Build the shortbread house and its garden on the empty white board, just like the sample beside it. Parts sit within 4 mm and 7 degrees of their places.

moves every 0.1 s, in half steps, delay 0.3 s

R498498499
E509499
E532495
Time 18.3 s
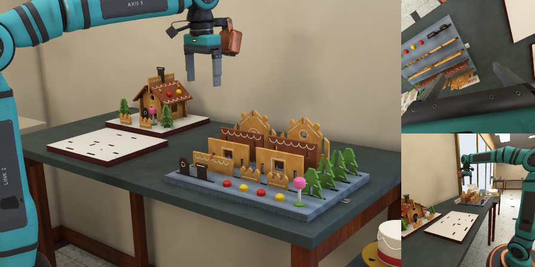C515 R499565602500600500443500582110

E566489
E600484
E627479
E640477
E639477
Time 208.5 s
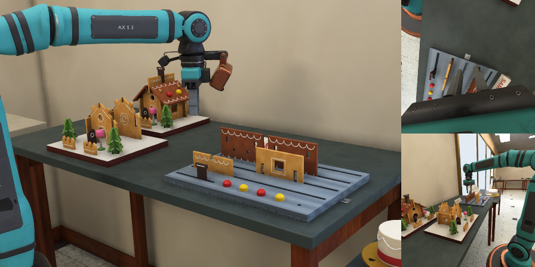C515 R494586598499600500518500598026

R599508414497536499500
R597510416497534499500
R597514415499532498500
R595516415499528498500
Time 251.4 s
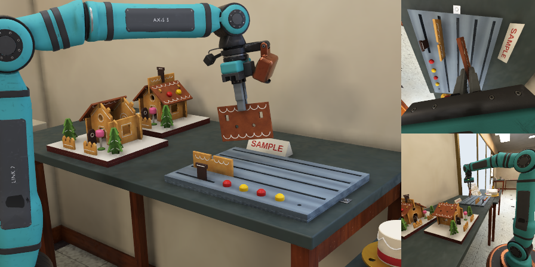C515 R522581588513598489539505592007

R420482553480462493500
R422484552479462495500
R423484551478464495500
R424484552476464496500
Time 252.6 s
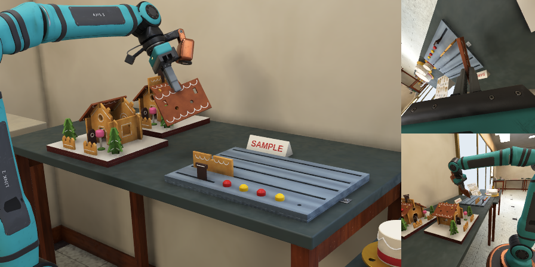C515 R479573618540585466473546584007

R400504569470472503500
R398508571472474502500
R400516569476478501500
R406522567479482503500
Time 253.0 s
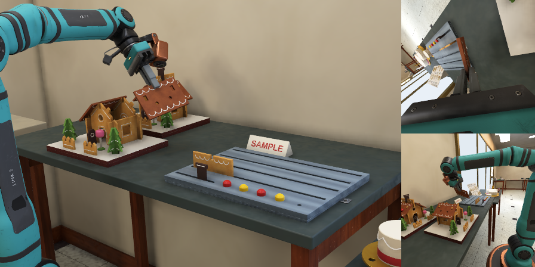C515 R462572630548578460457561567007

R421530557
R437534547
R458532531
R473526518
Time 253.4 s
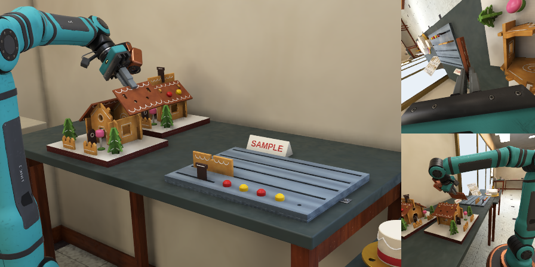C515 R444575643554571455448570548007

R488514508
R494504500500500500500
hold
hold
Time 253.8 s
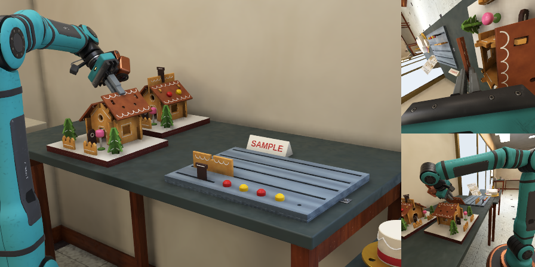C515 R435581650554570454447571546007

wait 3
R500498497
R502498496
hold
hold
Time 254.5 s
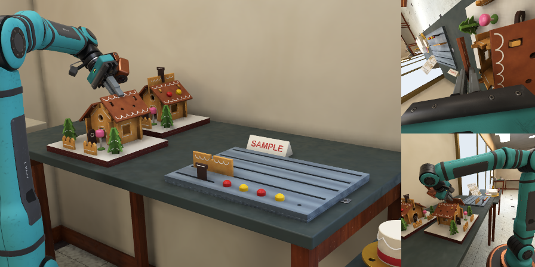C515 R434582651554570454447571546007

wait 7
R497500497
R496502498
R493504501
R494506502
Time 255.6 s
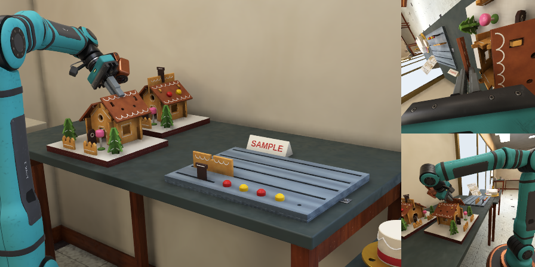C515 R434582650554570454447571546007

R494506502
R494506502
R494506502
R494508502
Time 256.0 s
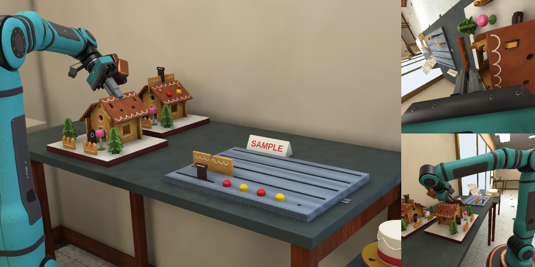C515 R433583651554570454447571546007

R494508502
R491506502
R491506502
R493506501
